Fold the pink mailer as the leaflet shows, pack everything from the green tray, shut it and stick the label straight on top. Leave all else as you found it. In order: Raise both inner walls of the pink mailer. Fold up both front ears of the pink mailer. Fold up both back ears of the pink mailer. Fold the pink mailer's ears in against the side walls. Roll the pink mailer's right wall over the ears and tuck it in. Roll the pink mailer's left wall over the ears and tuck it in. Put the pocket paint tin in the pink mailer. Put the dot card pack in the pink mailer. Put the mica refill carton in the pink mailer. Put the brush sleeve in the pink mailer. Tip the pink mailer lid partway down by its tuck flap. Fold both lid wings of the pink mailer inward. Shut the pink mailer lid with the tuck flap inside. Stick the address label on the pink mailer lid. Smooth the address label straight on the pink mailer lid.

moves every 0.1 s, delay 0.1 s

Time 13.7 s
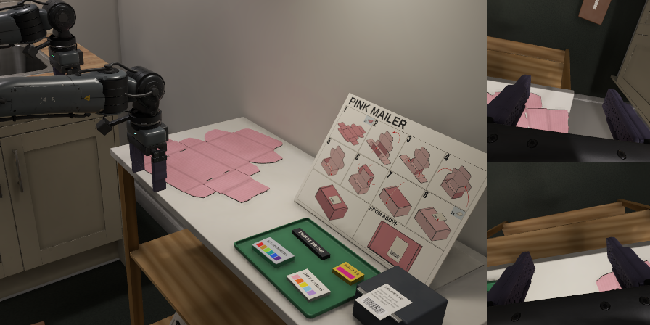C528 R447654517500600500444500583094e378586459 L384637595500600500444500583094e305591550

hold
B504498500
B516494500
B530489500
B542484500
B549482500
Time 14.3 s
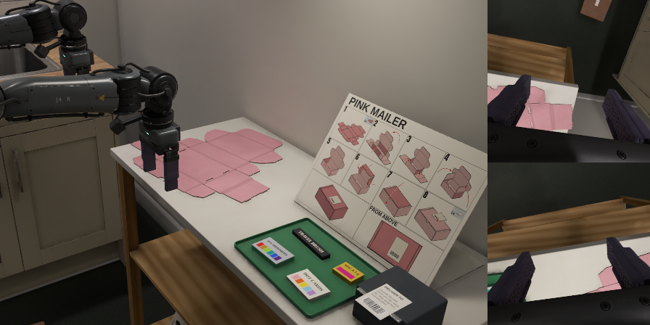C528 R459654520500600500444500583094e390586462 L396637598500600500444500583094e317591553

B550481500
B546483500
B536487500
B523492500
hold
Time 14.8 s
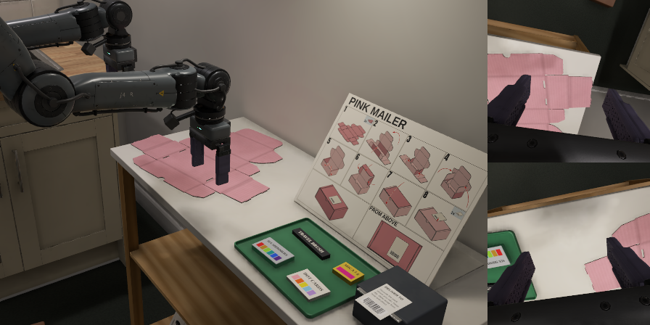C528 R482654525500600500444500583094e411586467 L419637603500600500444500583094e338591558

hold
hold
hold
hold
hold
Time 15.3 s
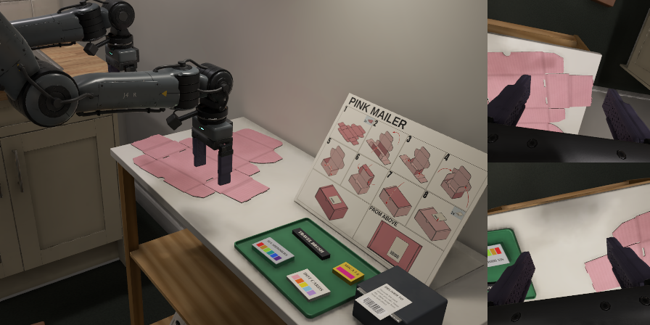C528 R481654525500600500444500583094e413586468 L419637603500600500444500583094e340591559

hold
R503499501500500499500
R513495506501499495500
R528489514503498488500
R543481523506496482500e520490495
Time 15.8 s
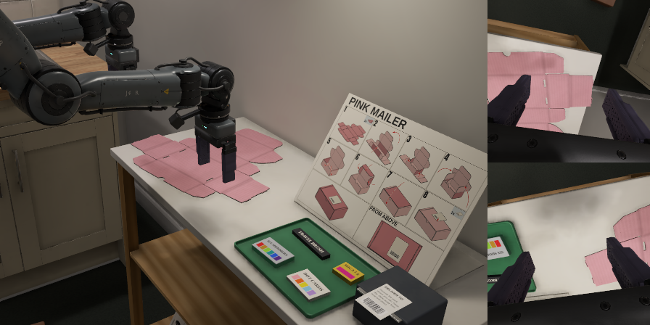C528 R486653528506600501443502582094e414586468 L419637603500600500444500583094e340591559

R551474531509495478500e528486493
R552468535512494478500e531483492
R545467537514492481500e531481492
R536468533515491485500e529480491
R525473527514491490500e525481491
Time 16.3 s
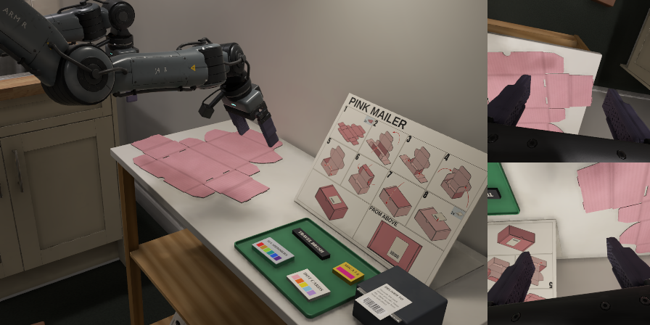C528 R510638546539589525436507577094e428578466 L419637603500600500444500583094e340592559

R515480519512492495500e520483492
R508488511508494498500e514488494
R504494505504497499500e508493496
R501498502502499500500
hold
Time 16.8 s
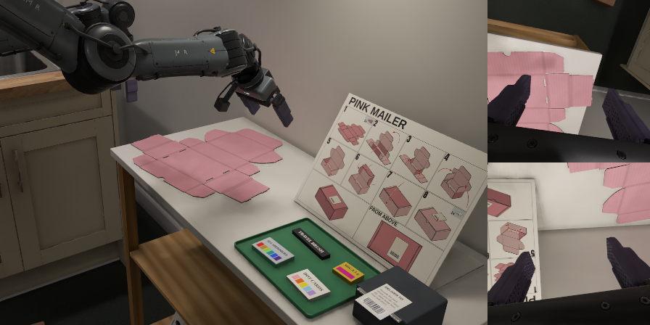C528 R516630554542581542429500570094e438570463 L419637603500600500444500583094e340591559

hold
hold
L500500501
L501500505502499500500
L504499515505498498500
L508498527509497497500
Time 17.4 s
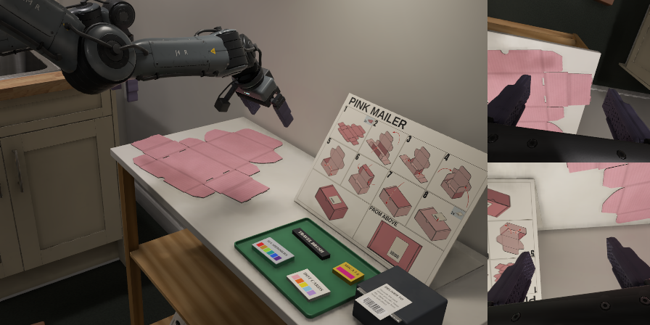C528 R516630554542580542429500570094e438570463 L419637605500600502443498582094e340591559

L511497537511496495500
L514495544512496492500e499492526
L514493545512495491500e497490531
L513492545510495489500e496488535
L511492540506496488500e495487533
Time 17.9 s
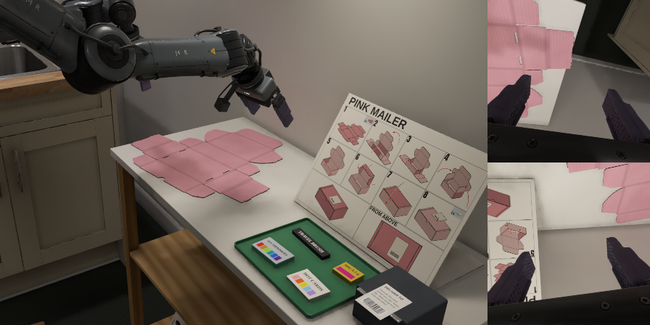C528 R516630554542580542429500570094e438570463 L425634627511596524436488576094e339588572

L507492533502496489500e495486529
L503493526500496491500e495486526
L499495518498497493500e495488521
L497497512497498495500e496492515
L498497507498499497500e498495509
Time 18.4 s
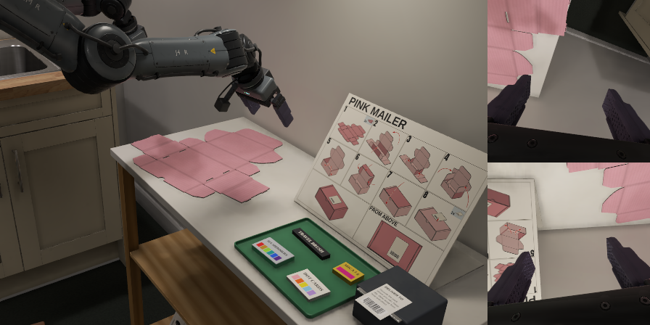C528 R516630554542580542429500570094e438570463 L426631642525593528429498571094e336580587

Le500498504
hold
hold
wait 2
R500503500 L500503500
R500509500e500508500 L500509500e500508500
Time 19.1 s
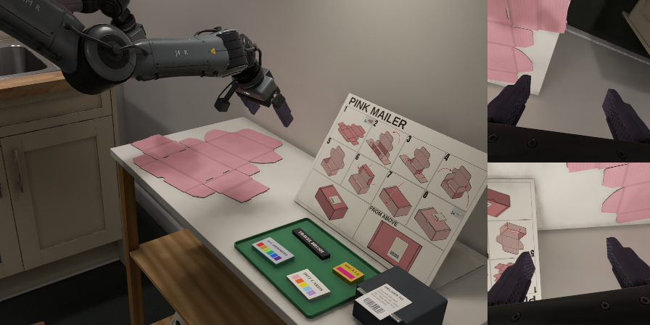C528 R516630554542580542429500570094e438570463 L426631643526593527429500570094e335579590

R500515500e500516500 L500515500e501516499
R499520499e500521500 L499520500e500520499
R500523500e499520501 L500524500e499520501
R500524501e500520501 L500525500e499520501
R500522500e500520500 L500521500e500520500
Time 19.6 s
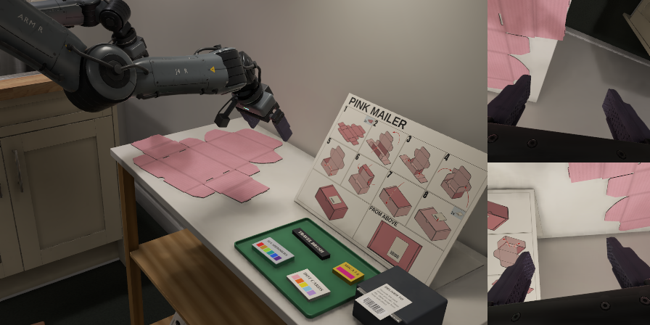C528 R516640554541581542429500570094e438578463 L426641643526593527429500570094e335587590

R500519500e500520500 L500519500e500520500
R500520500e500520500 L500519500e500520500
R500520500e500520500 L500520500e500520500
R500520500e500520500 L500520500e500520500
R500520500e500520500 L500520500e500520500
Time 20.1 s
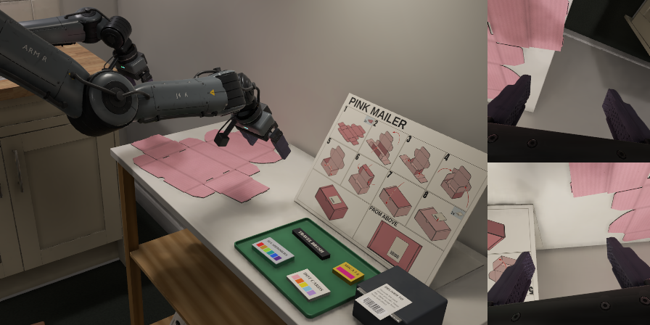C528 R516652554542580542429500570094e438589463 L426652643526593527429500570094e335598590

R500519500e500520500 L500519500e501520500
R500519500e500520500 L500520500e501520500
R500519500e500520500 L500519500e501520500
R500520500e500520499 L500519500e500520500
R500519500e500520499 L500519500e501520500
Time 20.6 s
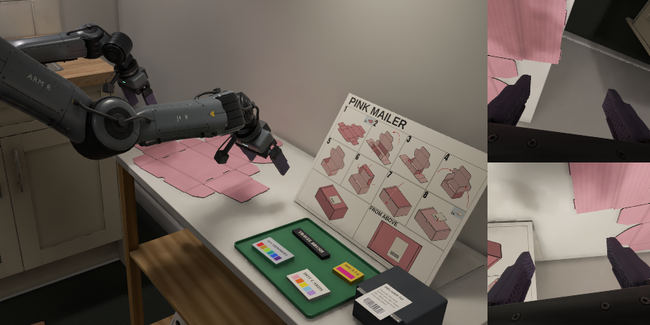C528 R516663554542580542429500570094e438600463 L426663643526593527429500570094e335609590

R500516500e500520499 L500516500e501520499
R500510500e501517498 L500510500e502517499
R500504500
L501501500
hold
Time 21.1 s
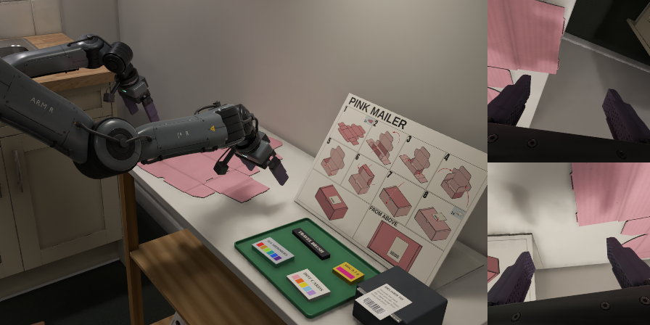C528 R516668554542580542429500570094e438609463 L426669643526593527429500570094e335618589

hold
hold
R500505499500500500460 L499504500499500500460
R500509499500500500460 L499508500499500500460
R499510499500500500460 L499510500500500500460
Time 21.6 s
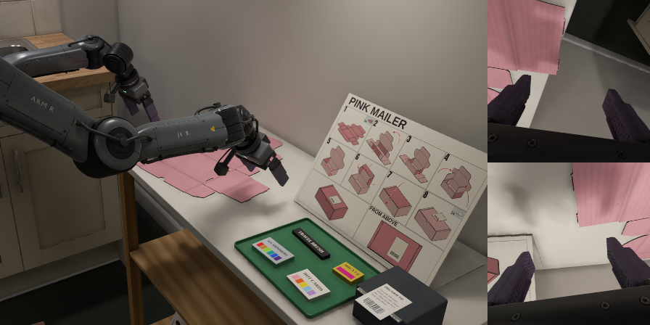C528 R516670553542581542429500570094e438609463 L426670643526593526429500570094e335618590

R499509499 L499510500500500500460
R499510499499501500500 L500509501500500500460
R500510499499501500460 L500509500500500500460
R500509500500500500460 L500509500500500500460
R500509500500500500460 L499510500500500500466
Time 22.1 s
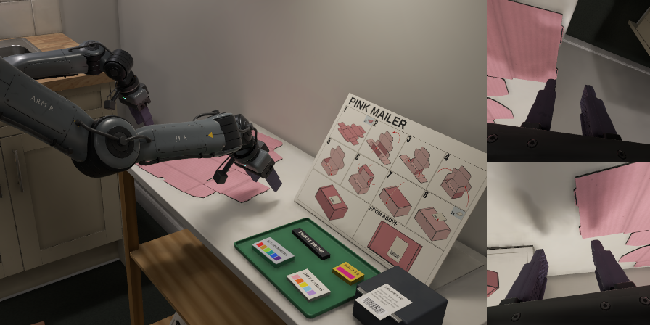C528 R516675553542581541429500571054e437609464 L426675643526593526429500570027e335618590

R499509500500500500460 L500510500
R499509501500500500466 L500510500
R498511502 L501510499
R497512503 L502512498
R497511503 L502511497
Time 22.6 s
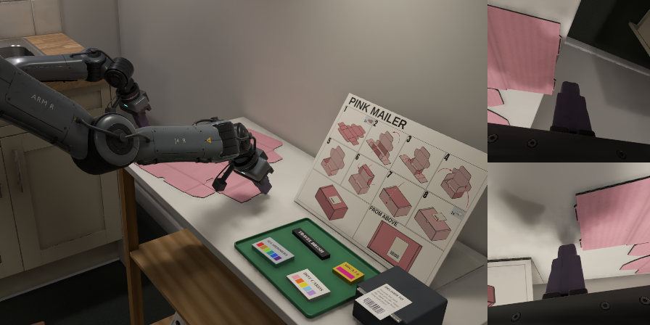C528 R515681554542581541429500571000e437609466 L426681643526593526429500570000e334618590

R496507504 L503509497
R494503506 L505505495
R492501508 L506501494
R493501508 L504500495
R493501508 L504499495
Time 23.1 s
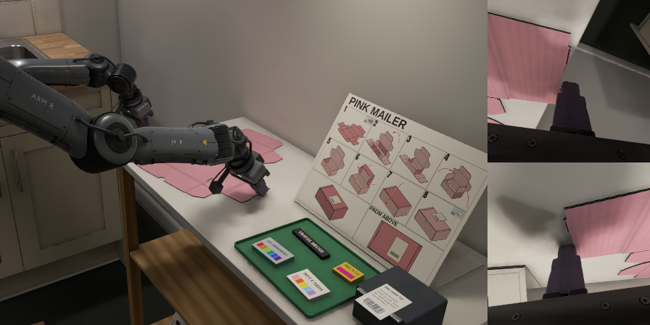C528 R514683555543581540430501571000e435609468 L428684641526593527428500570000e336618589

R493500507
R494499507 L505497495
R494495506 L505494495
R494491505501499502500 L505491494
R491490497500500504500 L505490489499503499500
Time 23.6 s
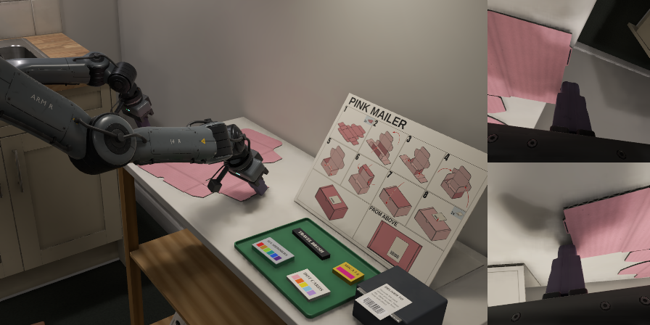C528 R513681555543581540430502572000e435610468 L428683641525593528428499569000e336618589

R487491486498502505500 L506490483499505499500
R482492476497504506500 L507490477499506498500
R480492472497505506500 L506491474499506499500
R479492470497505506500 L507491472499507499500
R478493469497505507500 L509491470498507499500
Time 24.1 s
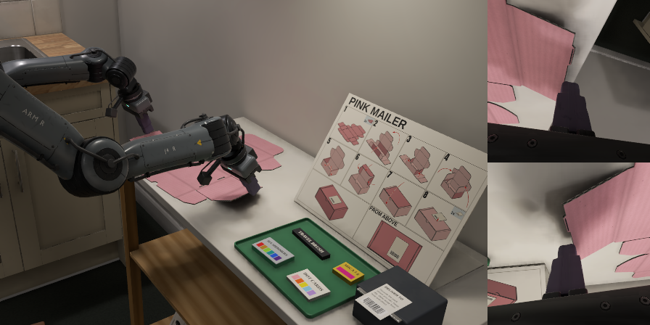C528 R507676544539586532435501576000e433616457 L430677633527593526434499575000e335620587

R478493470496505507500 L508493468498507500500
R478494473496505506500 L508494469499506500500
R480494478497505506500 L507494472499505499500
R482496484497504506500 L507495474498505499500
R487496494 L506496480
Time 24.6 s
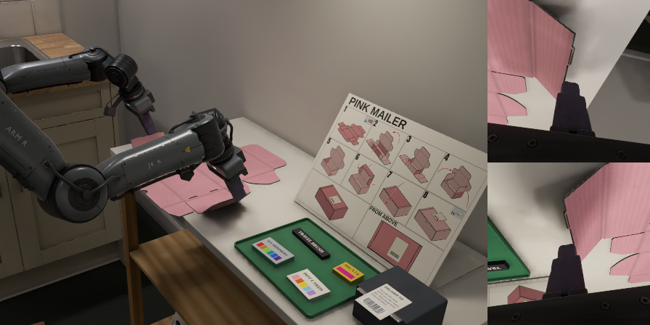C528 R497671528533592522444501583000e424624450 L435671619531593522443499582000e336623580

R493497501 L504497488
R501501494e503498500 L497502500e499499503
R508506483500500501500 L489506513
R513510478 L486510520
R512514480 L487514520500500500500
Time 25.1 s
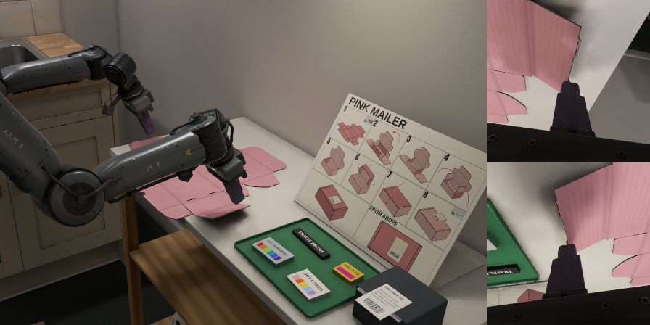C528 R499673523531593521444500583000e425624448 L432672621531593521444500583000e335623582

R508521487 L492521513
R502526495 L497525504
R500517499 L499518500
R500505500
hold
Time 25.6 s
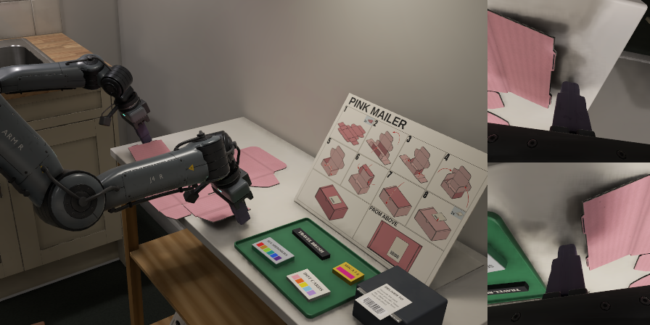C528 R501681519531593521444500583000e426624444 L430682624531593521444500583000e332623584

hold
R500504506 L505503497
R501507512 L510506495
R500503513 L510503494
R497496510 L506497493
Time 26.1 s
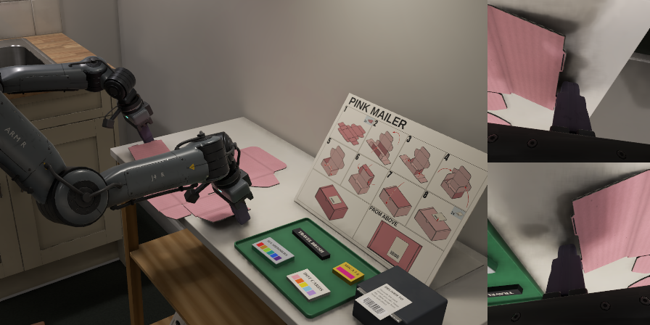C528 R501683523531593521444500583000e427623446 L432683623531593521444500583000e333622584

R493488510 L505488490
R489481514 L508482485
R487481519 L511481481
R485484521 L512484478
R484489523 L513489476
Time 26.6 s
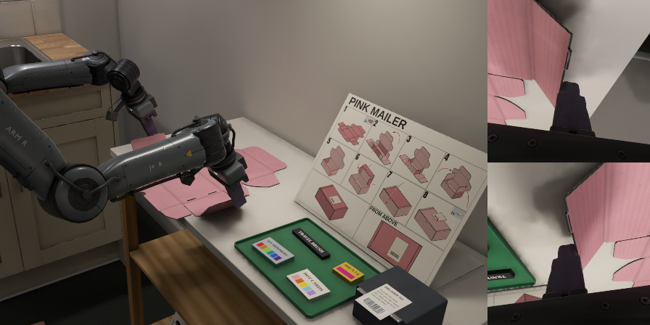C528 R498674528532592520445501583000e426623449 L436674618531593522443500582000e336623582

R484494523500499501500 L513494477
R485499522 L514498477
R486504522 L514504477
R487511520 L512511480
R491513514 L508513486
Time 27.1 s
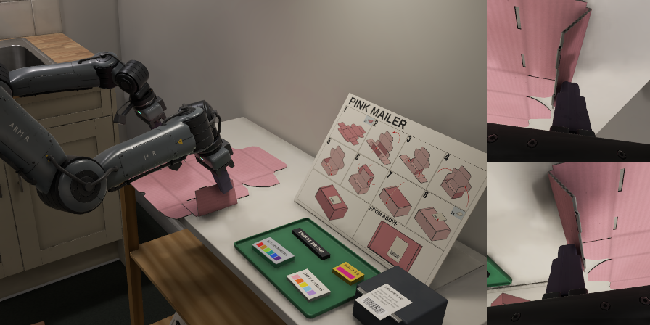C528 R489673540531593521444500583000e424623456 L444673606531593521443500582000e342623578

R502503495 L496503505
R515492475 L484492524
R523494463e504500483 L476493536e487500511
R523500460e505500480 L474500538
R512503461 L471504528
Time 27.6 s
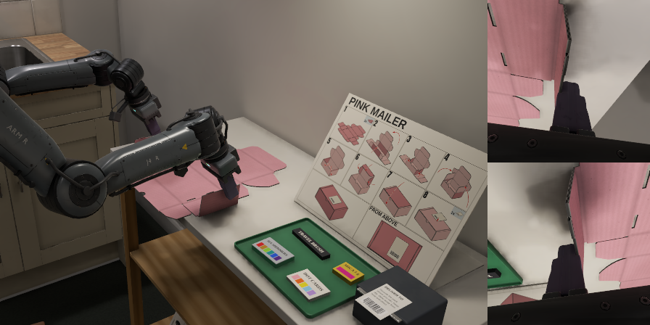C528 R495673531531593521444500583000e425623453 L438673615531593521443500583000e339623579

R495506466 L467506510
R473509471 L462509489
R459511477 L462511473
R452512487499500502500 L468511463499499502500
R456510497498500503500 L478509462498500503500
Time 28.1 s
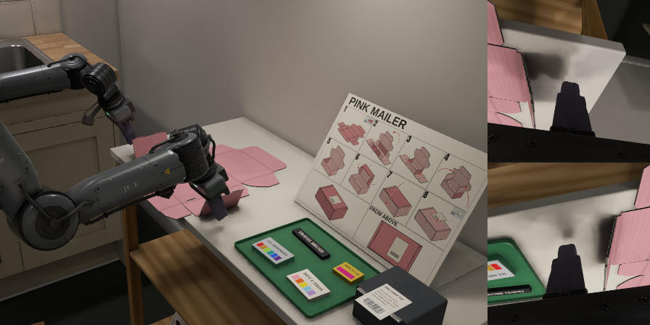C528 R485677515531593521444500583000e415630440 L419677611531593521443500582000e324629576

R475504502 L491505477499500502500
L498502493
hold
hold
R488503519 L511502481
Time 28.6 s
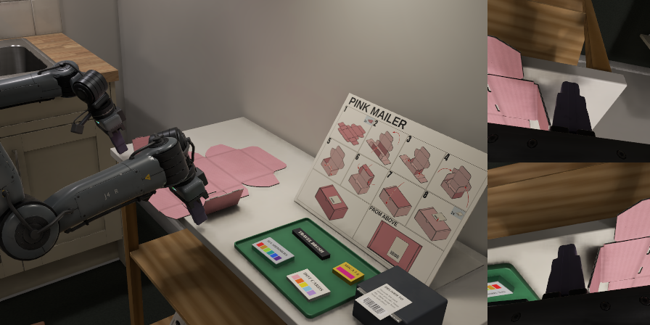C528 R476679515529594519444500583000e407633438 L415679603528594520443500582000e319633570

R479505534 L520505466
R484508527 L517508473
R493510513 L508510488
R497510505 L503510495
R498506503 L502506497
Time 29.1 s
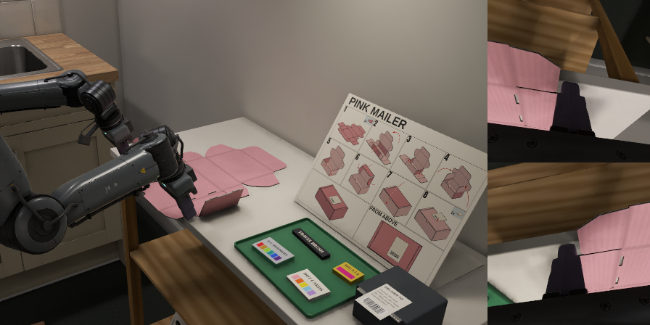C528 R469683525529594519444500583000e409632440 L422683592528594520443500582000e321632570

R498503504 L503503496
R496501506 L504501494
R496501507 L503500495
R495500507 L503499495499500500500
R495499507501499501500
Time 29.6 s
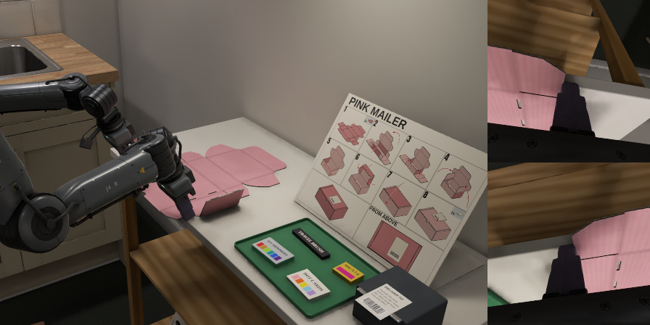C528 R468684526529594518444502583000e410632440 L423684591528594520443499582000e322632571

R496498507 L503497495
R497496505 L503495494
R497494504 L503494494
R494492504 L502492493
R491489503502500501500 L501489491498501498500
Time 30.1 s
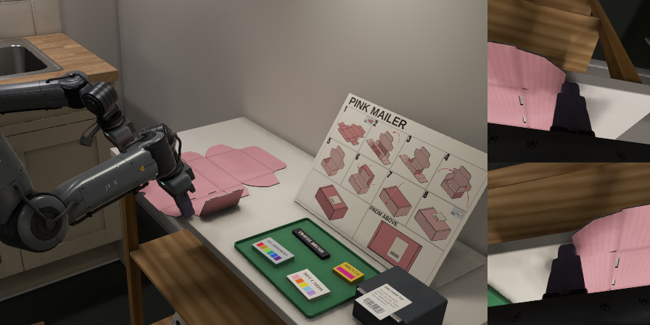C528 R468682526529594518444502583000e410632441 L423682591527594520443499582000e323632570

R491487505503500502500 L502487490497501498500e504503487
R492487507504500503500 L504487490496501498500
R495492507 L504492492
R498499502 L500500497
R504506493500500500500 L494506507500501500500
